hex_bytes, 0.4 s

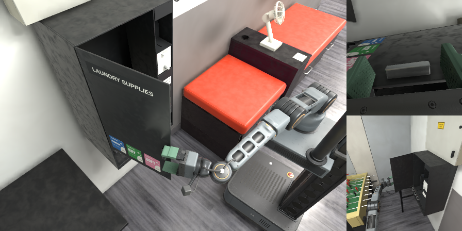R -22 742 421, -96 0 27, 0 -100 -1, 94. Camera 1898, 0 77 64, 100 0 0

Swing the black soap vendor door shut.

7C280088E8057EF7FD720
